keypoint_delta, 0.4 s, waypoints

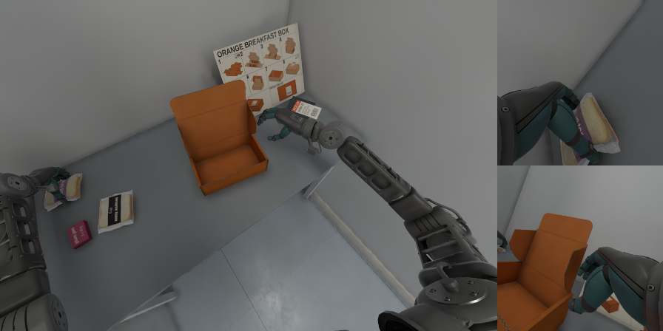R 61 491 426, -64 74 19, -54 -61 58, 50, tips 15 14 124, 21 79 125, 4 79 126, -13 80 121. L -684 616 258, -17 98 -5, 36 2 -93, 86, tips 16 10 124, 20 -92 125, 4 -91 125, -12 -87 122. Base. Camera 1435, 0 87 49, 100 0 0

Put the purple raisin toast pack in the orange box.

R501500500502503497497498502t500500500i500500500m500500500r500501500 L501503499495500512506501484t500494502i501505501m500502500r500502500 B500500500
